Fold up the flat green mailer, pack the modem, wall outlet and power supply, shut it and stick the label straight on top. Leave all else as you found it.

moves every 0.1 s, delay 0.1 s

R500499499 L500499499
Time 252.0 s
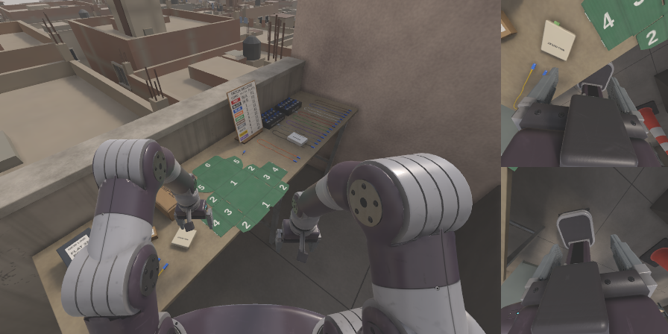C544 R532662324500600499600500501094e540547287 L448674353500600501600500501094e449560313

B501498502
B503493507
B507485515
B510477522
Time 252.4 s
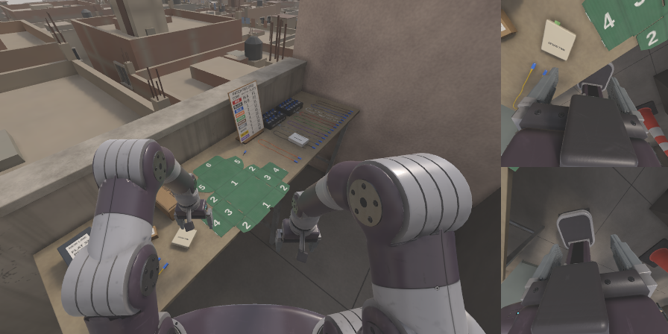C544 R533662325500600499600500501094e541547287 L449674353500600501600500501094e450560313

B514470529
B517464536
B520458543
B523452548
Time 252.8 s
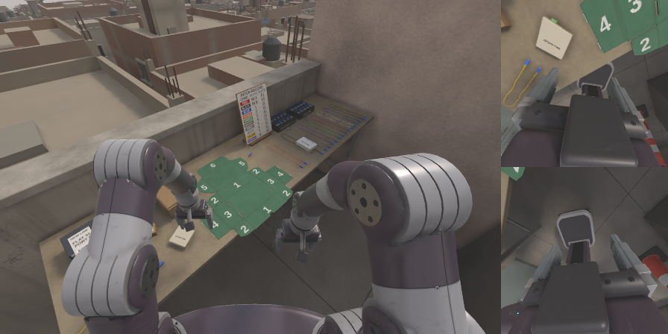C544 R532662325500600499600500501094e539547286 L449674353500600501600500501094e448560313

B526447553
B528443558
B530441561
B532438564
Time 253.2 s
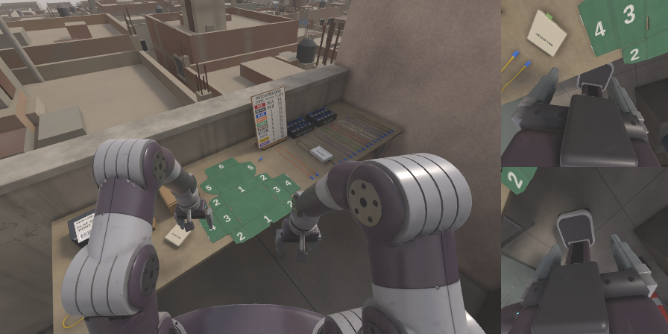C544 R532662325500600499600500501094e538547285 L448674353500600501600500501094e448560313

B533435566
B533434567
B533435566
B532436565
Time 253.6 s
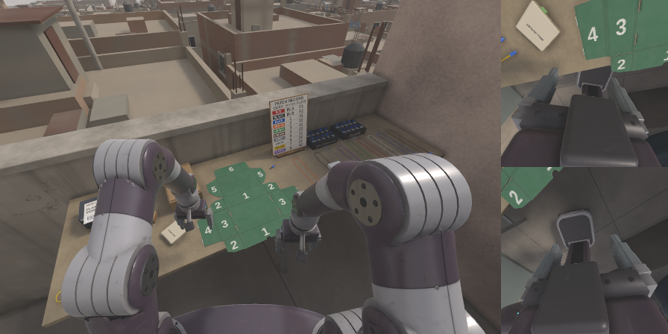C544 R532662325500600499600500501094e537547284 L448674353500600501600500501094e447560313

B531437564
B530440562
B529443558
B526447554
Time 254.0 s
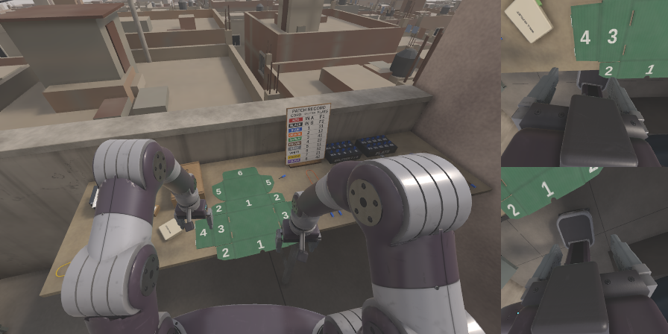C544 R532662325500600499600500501094e537547285 L448674353500600501600500501094e447560313

B524451549
B521457543
B518463537
B514469531
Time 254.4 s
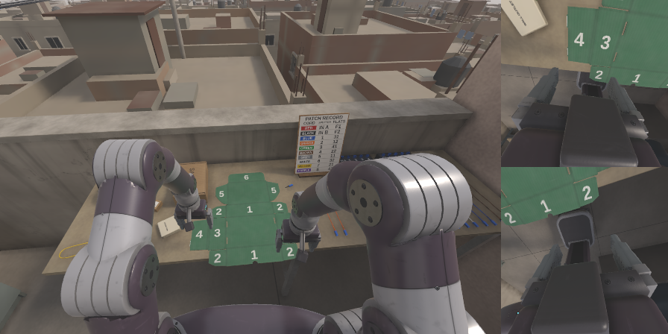C544 R532662324500600499600500501094e538547285 L448674353500600501600500501094e447560312

B511476524
B507484517
B504492509
hold
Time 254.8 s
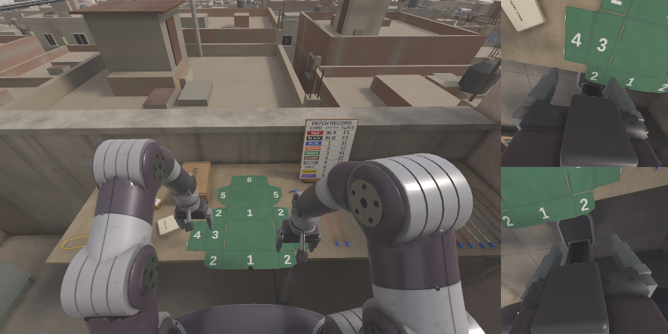C544 R532662324500600499600500501094e538547286 L448674353500600501600500501094e448560312

hold
hold
hold
hold
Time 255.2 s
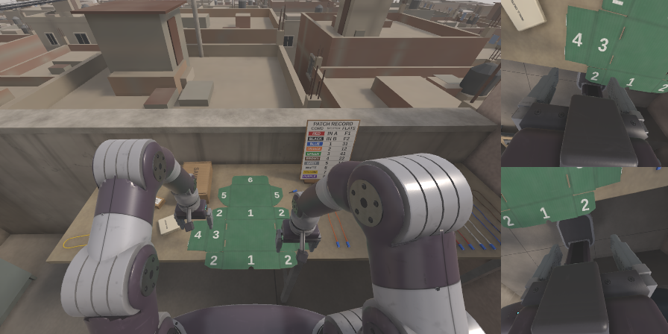C544 R532662324500600499600500501094e540547287 L448674353500600501600500501094e450560313

R500502500501497500500 L507503502
R498504500501494500500 L513509506500500500493
R496507500502490500500 L521515510
R494510501503487501497 L528520515500500501488
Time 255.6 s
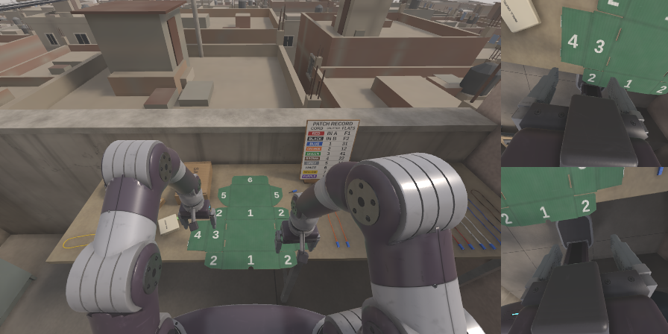C544 R532663325500600500600500507094e540547287 L452677355500600501600500501087e451562315

R493512500504484501500 L534524518
R493513501504483500500 L538527519500500501494
R493513501504482500500 L539527519
R492513501504482500496 L539527520501500500495
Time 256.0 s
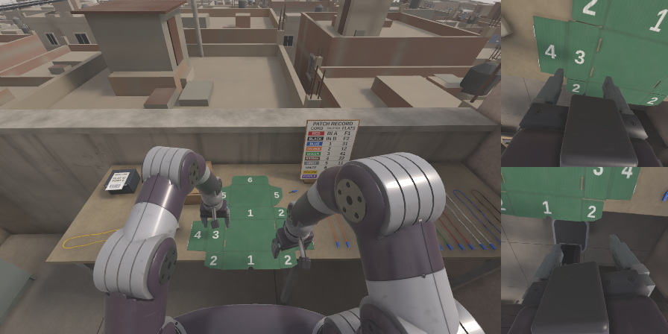C544 R529669325499600505595499530091e538549290 L466687363498600499600502501076e460572322

R492513501505482500500 L537526519501501500500
R491513501505482500500 L533526517
R491513501505482500500 L523526512
R491513501505482500497 L513526506
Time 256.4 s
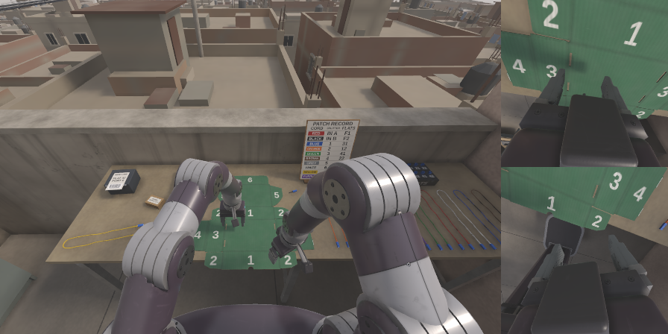C544 R525675326497599511584497554087e535553293 L481699370497600499600503500071e470586328

R491513501505482499500 L505523502
R491513501505482499500e495513503 L501520500501500500500e501511504
R491513501505482499500e495513504 L500516498
R491513501505483499497e493511509 L500511497
